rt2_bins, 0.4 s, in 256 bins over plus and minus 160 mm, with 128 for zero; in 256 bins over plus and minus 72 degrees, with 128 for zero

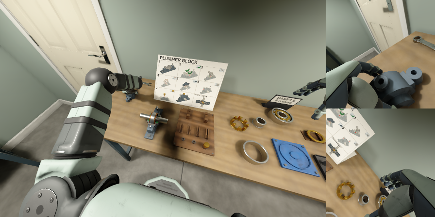R 448 -356 343, 0 0 -100, 100 0 0, 81, tips 13 -10 103, 18 89 104, 3 90 105, -11 90 102. L 650 397 30, 42 -3 -91, -6 -100 1, 77, tips 13 5 104, 20 -84 105, 5 -87 105, -8 -34 55. Base. Head 14 52. Camera 128 18 598, 60 15 -79, 25 -97 0

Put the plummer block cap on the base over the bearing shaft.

0 128 128 128 128 128 128 0 128 128 128 128 128 128 128 128 128 128 128 128 128 128 128 128 128 128 91 128 127 128 128 132 128 128 132 128 128 128 128 128 128 128 128 128
